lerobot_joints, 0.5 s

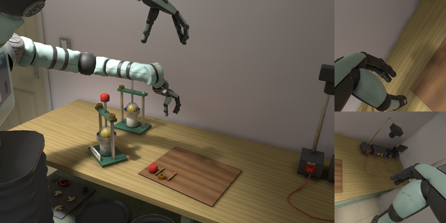R joints 128 55 -93 86 -108 91 -150, 509 -109 587, 0 0 -100, 100 0 0, 81, tips 13 -10 103, 18 89 104, 3 90 105. L joints 60 42 -53 72 64 -94 100, 620 270 223, -1 0 -100, -85 -53 0, 36, tips 13 -15 104, 20 -64 106, 6 -63 105. Torso joints 420. Base. Camera 368 -883 723, 18 90 -39, 98 -18 4
{"right_j1.pos": 127.9, "right_j2.pos": 55.3, "right_j3.pos": -93.0, "right_j4.pos": 86.1, "right_j5.pos": -108.4, "right_j6.pos": 91.3, "right_j7.pos": -149.8, "right_grip.pos": 100, "right_thumb_x.pos": 12.6, "right_thumb_y.pos": -10.3, "right_thumb_z.pos": 103.3, "right_index_x.pos": 17.8, "right_index_y.pos": 89.0, "right_index_z.pos": 104.3, "right_middle_x.pos": 3.4, "right_middle_y.pos": 89.6, "right_middle_z.pos": 105.3, "left_j1.pos": 60.3, "left_j2.pos": 42.3, "left_j3.pos": -52.8, "left_j4.pos": 72.5, "left_j5.pos": 64.1, "left_j6.pos": -94.3, "left_j7.pos": 99.9, "left_grip.pos": 44, "left_thumb_x.pos": 12.9, "left_thumb_y.pos": -15.2, "left_thumb_z.pos": 104.4, "left_index_x.pos": 19.7, "left_index_y.pos": -63.6, "left_index_z.pos": 105.5, "left_middle_x.pos": 5.7, "left_middle_y.pos": -63.3, "left_middle_z.pos": 105.5, "t1.pos": 420.4, "forward.pos": 0.0, "left.pos": 0.0, "turn_left.pos": 0.0}

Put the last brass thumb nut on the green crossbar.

{"right_j1.pos": 127.9, "right_j2.pos": 55.4, "right_j3.pos": -93.0, "right_j4.pos": 86.2, "right_j5.pos": -108.4, "right_j6.pos": 91.2, "right_j7.pos": -149.7, "right_grip.pos": 100, "right_thumb_x.pos": 12.6, "right_thumb_y.pos": -10.3, "right_thumb_z.pos": 103.3, "right_index_x.pos": 17.8, "right_index_y.pos": 89.0, "right_index_z.pos": 104.3, "right_middle_x.pos": 3.4, "right_middle_y.pos": 89.6, "right_middle_z.pos": 105.3, "left_j1.pos": 59.9, "left_j2.pos": 26.3, "left_j3.pos": -58.7, "left_j4.pos": 62.3, "left_j5.pos": 55.3, "left_j6.pos": -95.0, "left_j7.pos": 113.6, "left_grip.pos": 44, "left_thumb_x.pos": 12.8, "left_thumb_y.pos": -15.8, "left_thumb_z.pos": 104.6, "left_index_x.pos": 19.6, "left_index_y.pos": -63.7, "left_index_z.pos": 105.5, "left_middle_x.pos": 5.6, "left_middle_y.pos": -63.4, "left_middle_z.pos": 105.4, "t1.pos": 420.8, "forward.pos": 0.0, "left.pos": 0.0, "turn_left.pos": 0.0}
